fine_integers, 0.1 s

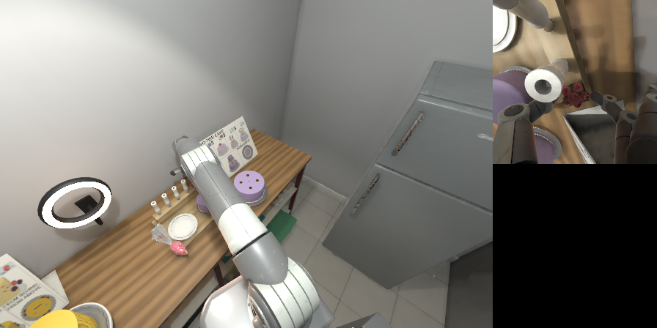R 793 17 87, 0 0 -100, 100 -1 0, 57, tips 0 -41 176, 30 125 157, 0 39 178, -30 125 157. Base. Camera 11 116 962, 62 -35 -70, -50 -87 0
79282,1690,8685,22306,22088,-69,5737,0,-4134,17567,3034,12478,15696,0,3934,17775,-3034,12479,15695,0,0,0

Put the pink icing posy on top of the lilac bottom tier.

79378,1762,8751,22297,22083,-45,5203,0,-3734,17567,3034,12495,15701,0,3534,17775,-3034,12495,15701,-3,0,0
